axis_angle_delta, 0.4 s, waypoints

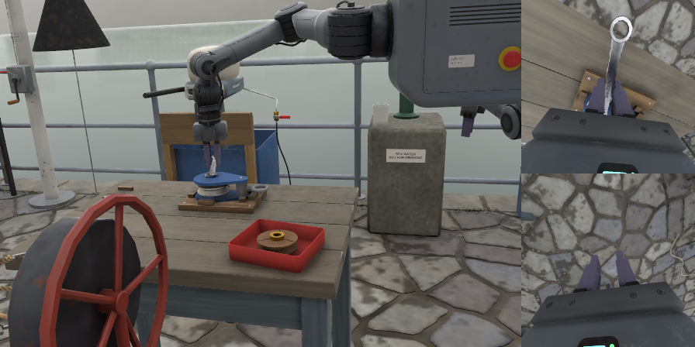R 635 -211 69, 21 2 -98, 88 -45 18, 30. L 275 631 88, -1 0 -100, 8 -100 0, 16. Base. Camera -1148 354 507, 95 9 -30, 8 -100 -6

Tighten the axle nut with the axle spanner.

left position: -0.6 -4.5 0.0; rotation: -0.01 0.00 -1.00 27.2; gripper: 0.0
base: 0.0 0.0 0.0
